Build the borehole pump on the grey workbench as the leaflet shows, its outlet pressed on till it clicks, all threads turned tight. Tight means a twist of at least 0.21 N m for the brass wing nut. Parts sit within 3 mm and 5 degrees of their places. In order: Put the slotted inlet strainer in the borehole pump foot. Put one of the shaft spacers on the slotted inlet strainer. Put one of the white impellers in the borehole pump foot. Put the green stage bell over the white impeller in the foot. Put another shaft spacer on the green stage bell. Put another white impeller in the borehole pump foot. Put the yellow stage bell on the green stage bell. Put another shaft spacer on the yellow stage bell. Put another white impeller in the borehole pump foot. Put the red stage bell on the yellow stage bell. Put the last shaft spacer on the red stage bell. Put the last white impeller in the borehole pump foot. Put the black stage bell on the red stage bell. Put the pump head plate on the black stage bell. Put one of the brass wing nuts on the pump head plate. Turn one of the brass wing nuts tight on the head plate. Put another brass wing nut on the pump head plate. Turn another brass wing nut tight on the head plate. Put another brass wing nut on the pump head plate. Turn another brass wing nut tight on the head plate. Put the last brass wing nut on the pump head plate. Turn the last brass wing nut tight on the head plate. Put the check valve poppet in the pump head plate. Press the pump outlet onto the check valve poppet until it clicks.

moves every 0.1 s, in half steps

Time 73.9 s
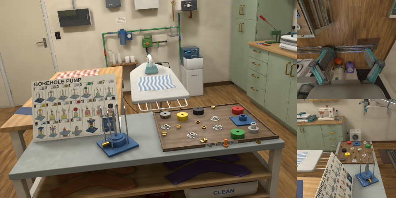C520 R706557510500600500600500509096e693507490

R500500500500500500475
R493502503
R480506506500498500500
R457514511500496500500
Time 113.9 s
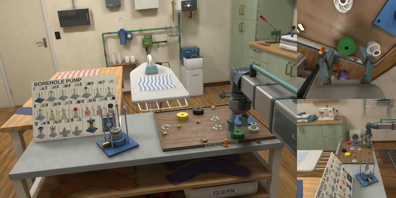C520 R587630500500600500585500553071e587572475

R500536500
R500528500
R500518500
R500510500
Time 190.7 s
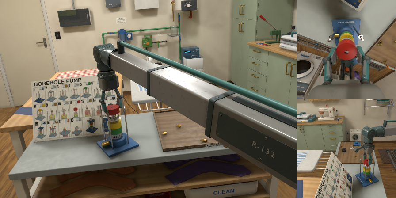C520 R455597502500600500584500554056e469543482

R500534500
R500534500
R500538500
R500536500
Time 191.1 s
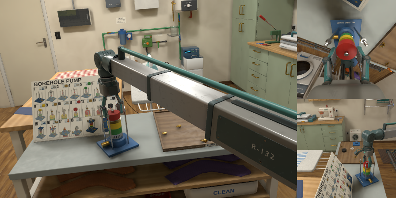C520 R455603502500600500584500554056e469548482

R500528500
hold
hold
R500502500
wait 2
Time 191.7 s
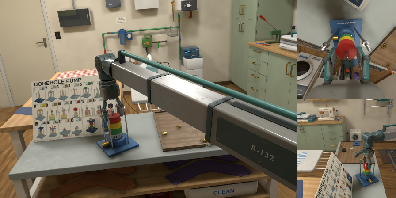C520 R455606502500600500584500554056e469551482

R500500500500502500510
hold
hold
hold
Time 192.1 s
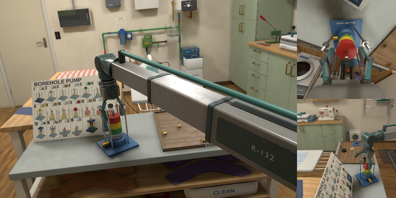C520 R455606502500600500585500553067e469551482

hold
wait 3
R500488500
R500472500
R500440500
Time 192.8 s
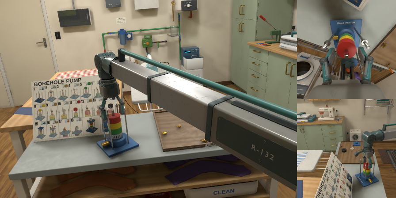C520 R455603502500600500585500553067e469550482

R505414505
R523404525502502500500
R547414551504504501500
R570444576506508501500
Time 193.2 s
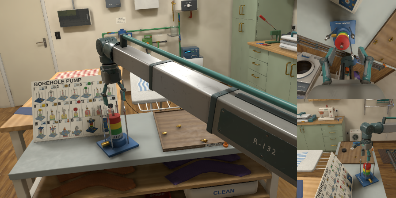C520 R459589507500600501585499552067e472537485

R585476593506510501500
R591504601506512501500
R593520603506512501500
R591534601506510501500
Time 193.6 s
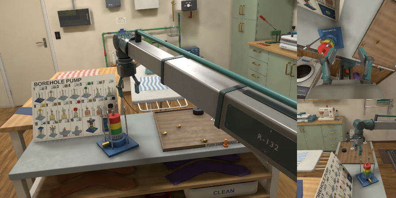C520 R474589523499600504589499546067e485535498

R589544601508510502500
R588552598508512502500
R588556598508512502500
R586556596507512504500
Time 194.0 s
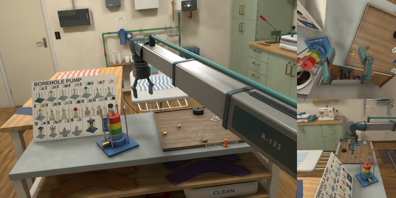C520 R487596538498600508591498541067e498542511

R588556596507510504500
R586558596505510503500
R586556596506510501500
R586556596506512501500
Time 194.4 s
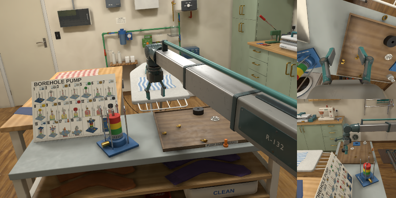C520 R503607556497599512594499535067e511551524

R588556596508512502500
R588556596507512504500
R588556596507512504500
R586556596507510504500
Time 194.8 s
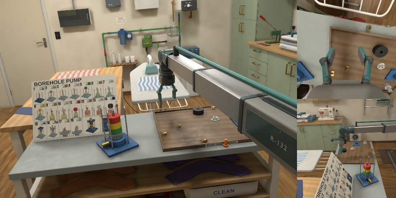C520 R518616572496599516596499528067e525560537

R584554595507510504500
R581552591505510503500
R573550581505510503500
R558538563504508501500
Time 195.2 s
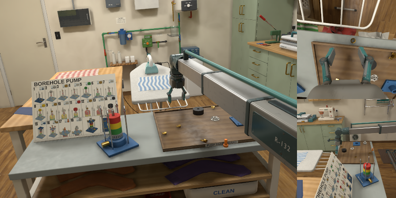C520 R531625586495598519597500523067e537568550

R540526543
R522514523502502500500
hold
hold
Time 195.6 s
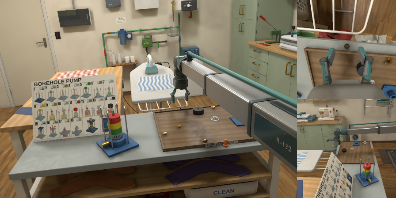C520 R535627591495598520598500521067e542571555

hold
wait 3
R500512500500506500467
R502524500500510500500
R502542500500514500500
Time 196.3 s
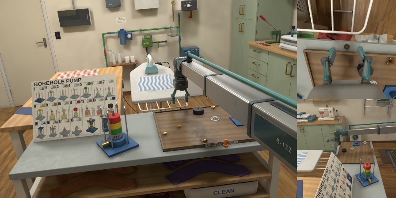C520 R535630591496598520598500518057e542573554

R502550502500514500500
R500550500
R500544500
R500528500
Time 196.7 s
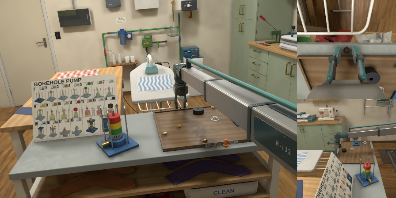C520 R535637591497598520599500513034e541580554

hold
hold
hold
R500500500500502500482
hold
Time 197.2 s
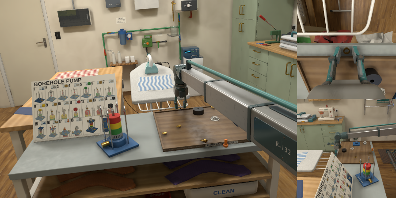C520 R535638591497598521599500512033e541581555

hold
hold
hold
hold
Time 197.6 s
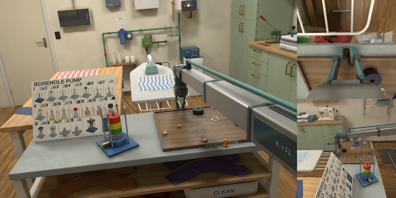C520 R535638591497598521599500512019e541581555

R500500500500500500495
hold
hold
R500488500
R500472500
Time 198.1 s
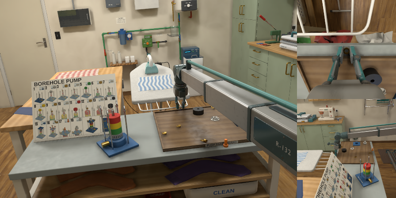C520 R535638591497598521599500512019e541581555

R497442495
R492418490500498500500
R475402472500496500500
R457402452500492500500
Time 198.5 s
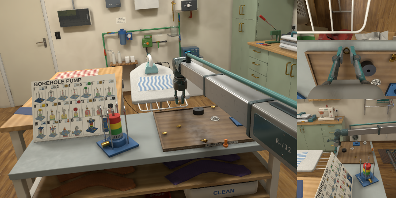C520 R534627589497598521599500513019e540571553

R437414430500490498500
R424432414500488498500
R415444407500486500500
R414450404498486500500
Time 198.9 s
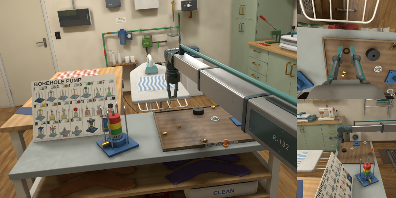C520 R522614577497598521598499519019e530559541

R412450404498486500500
R412452404498486500500
R412454404500486500500
R414452404500486502500
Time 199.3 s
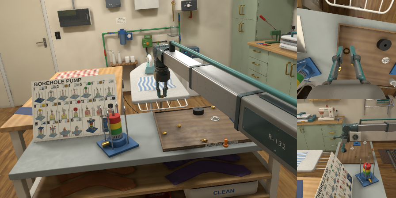C520 R507606561495598520596499527019e518552526

R414450404500486502500
R414452402500486502500
R412452404500486500500
R412452404500486500500
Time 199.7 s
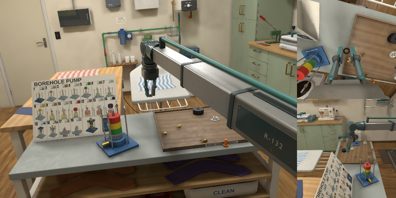C520 R493597544493598520594500535019e506545510

R412452404500486500500
R414454404498486500500
R412456402500486500500
R412462402500486500500
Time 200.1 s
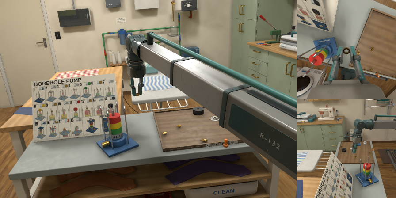C520 R478589529492598519591499542019e494538496

R409472399500486500500
R409480399500486502500
R414490404500488502500
R422498414500488502500
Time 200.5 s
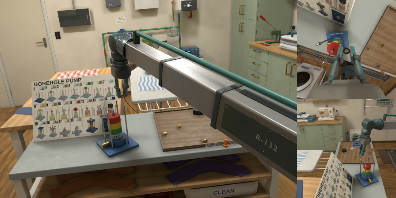C520 R463586512490598519587500549019e482534481

R440504434
R459504454500494500500
R479504475500496500500
hold
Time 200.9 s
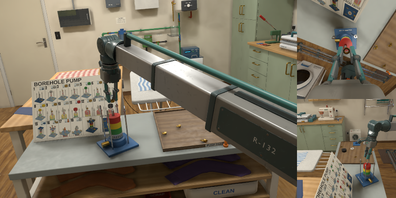C520 R455586503489598518585500553019e476535473

hold
hold
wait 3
R500512500
R500524500
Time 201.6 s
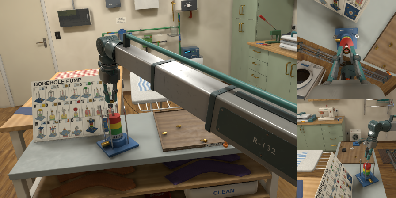C520 R455586502489598518585500553019e475535472

R498540500
R498546500
R500542500
R500536500
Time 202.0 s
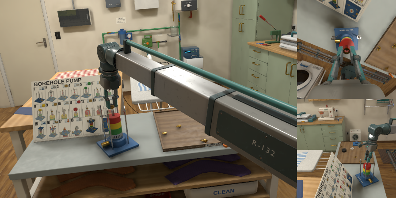C520 R454593502489598518585500553019e475541472

R500534500
R500536500
R500534500
R500528500
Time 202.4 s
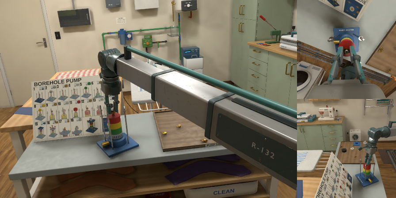C520 R454599502489598518585500553019e475547472

hold
hold
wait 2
R500500500500500500510
hold
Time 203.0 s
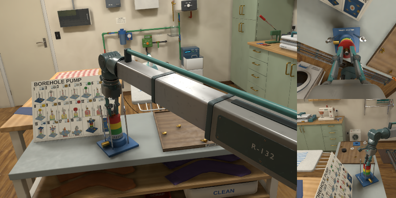C520 R454601502489598518585500553019e475548472

hold
hold
hold
hold
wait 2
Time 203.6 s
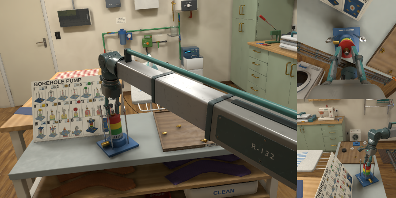C520 R454601502489598518585500553029e475548472

R500488500500500500528
R502470500
R509440504
R523420509
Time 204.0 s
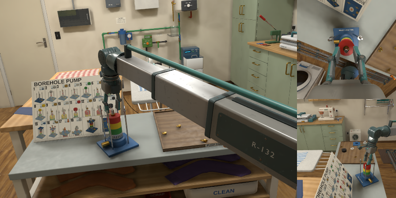C520 R455595503489598518585500553044e476545472

R556426524496500497500
R590446537495500497500
R617478547495500497500
R630498552495500497500
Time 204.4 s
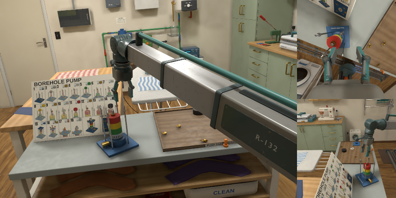C520 R470587509490598516585500553057e486536478

R632516550495500497500
R630528550495500497500
R629540550495500497500
R627546549495500495500
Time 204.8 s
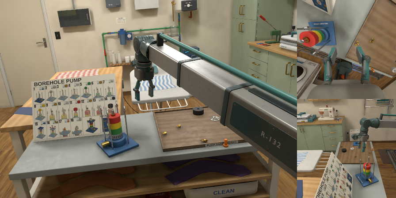C520 R491592517492599512585500553057e504539486

R625550547495500495500
R625552547495500495500
R625552547495500497500
R625550549495500497500
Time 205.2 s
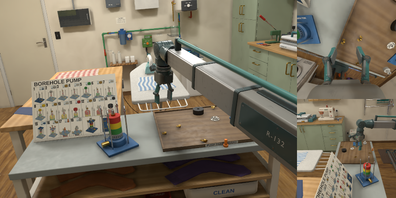C520 R512600525494599509585500553057e522546495

R625550549495500497500
R625552547495500495500
R625550547495500495500
R625550547495500495500
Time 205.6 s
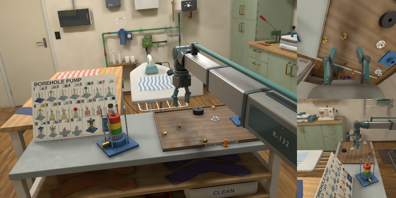C520 R531608532496600506584500554057e539553504

R627552549495500495500
R627552549495500497500
R625552547495502497500
R623550546495502497500
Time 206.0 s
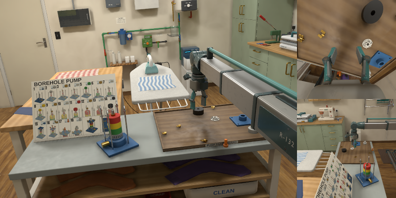C520 R554617540498600503585501553057e557561513

R617546545495500495500
R608542541
R585534532496500497500
R559524521
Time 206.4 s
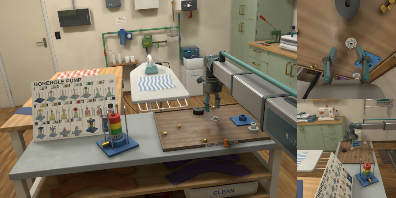C520 R571624547499600500585500553057e572567521

R532512511
hold
R504502503500500498500
hold
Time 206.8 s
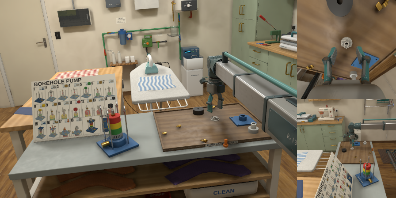C520 R574625548500600500585500553057e575568523

hold
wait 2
R500508500
R500518500
R500532500
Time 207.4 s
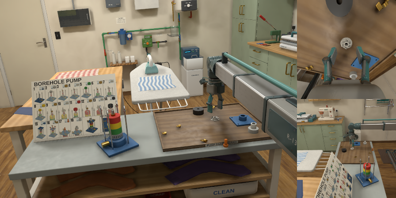C520 R574626548500600500585500553057e575569523

R500542500
R500546500
R500542500
R500536500
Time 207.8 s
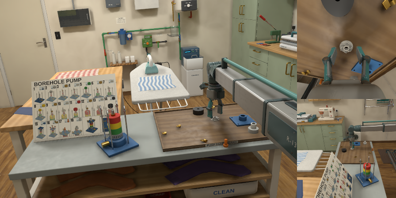C520 R574633548500600500585500553057e575576523

R500530500
hold
hold
R500502500
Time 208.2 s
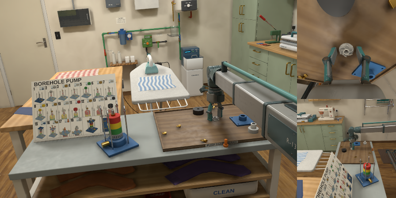C520 R574637548500600500585500553057e575579523

hold
hold
R500500500500500500482
hold
hold
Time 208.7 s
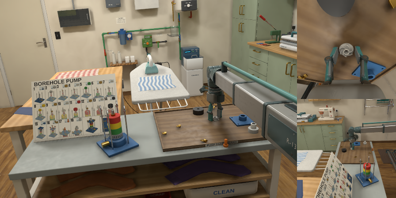C520 R574637548500600500585500553043e575579523

hold
hold
hold
R500500500500500500496
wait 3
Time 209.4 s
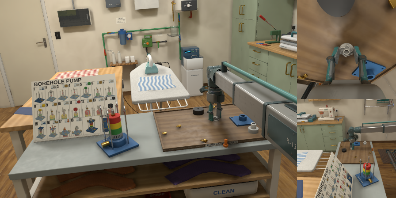C520 R574637548500600500585500553041e575579523

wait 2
R500486500
R498468500
R495436497
R483412492
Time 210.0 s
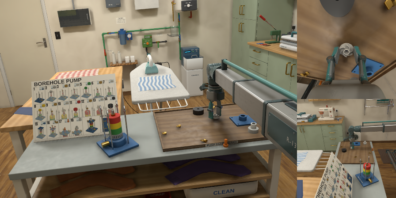C520 R574633548500600500585500553041e575575523

R459400483
R428402473
R400420462
R385436455
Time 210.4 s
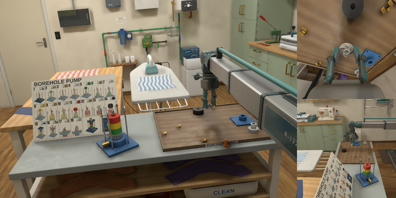C520 R566618545500600500585500553041e566561519

R375450451
R374454449
R371456450
R371454450
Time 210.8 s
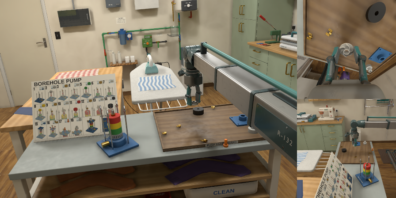C520 R543609536501600500585499553041e548554511

R371454450
R372456448
R371456450
R371454450
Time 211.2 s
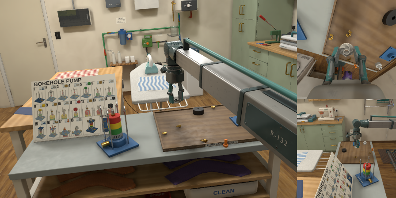C520 R522601528501600500585499553041e529547504

R371454450
R371454450
R371454450
R372456448
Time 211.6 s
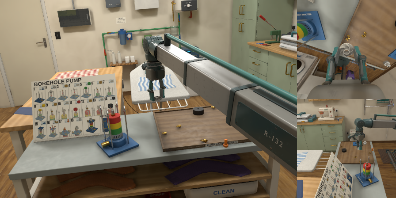C520 R500593520501600500585499553041e510540497

R372460448
R370466450
R368474450
R368484448
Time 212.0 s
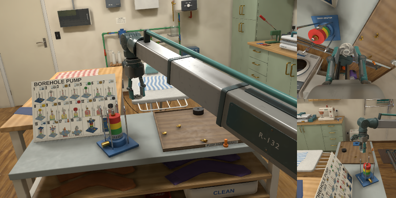C520 R479587511501600500585499553041e490535490

R373494451
R385502455
R409506465
R436506474
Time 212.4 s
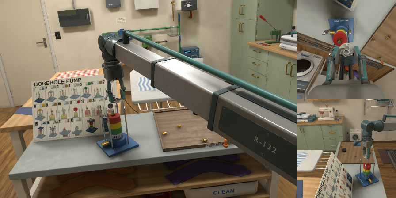C520 R459587504501600500585499553041e473534483

R466502487
hold
R496500499
hold
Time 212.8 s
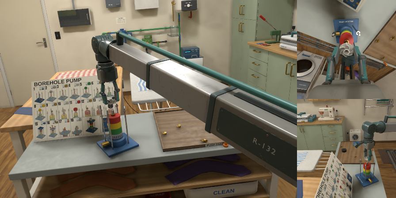C520 R454587502500600500585500553041e469535482

hold
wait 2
R500510500
R500520500
R500536500
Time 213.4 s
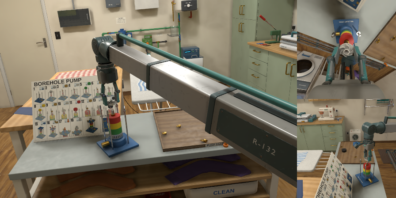C520 R454589502500600500585500553041e469536482

R500544500
R500542500
R500536500
R500528500
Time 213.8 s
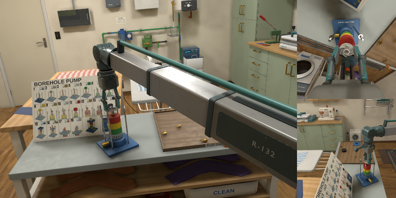C520 R454596502500600500585500553041e469542482

R500526500
R500524500
R500520500
R500514500
